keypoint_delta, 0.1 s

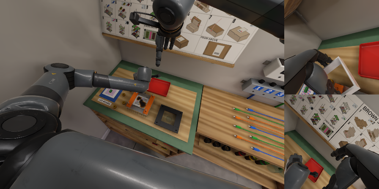R 77 259 377, 0 100 0, 27 0 96, 96, tips 17 -13 122, 29 106 123, 6 107 125, -18 107 121. L -11 577 483, -1 100 -1, 35 -1 -94, 91, tips 17 7 124, 28 -101 125, 6 -100 125, -13 -42 57. Base. Head 16 56. Camera 712, 0 83 56, 100 0 0

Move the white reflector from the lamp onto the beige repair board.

R500500500 L498511546460500508540500493t500489502i500504501m500505500r500501500 B500500500
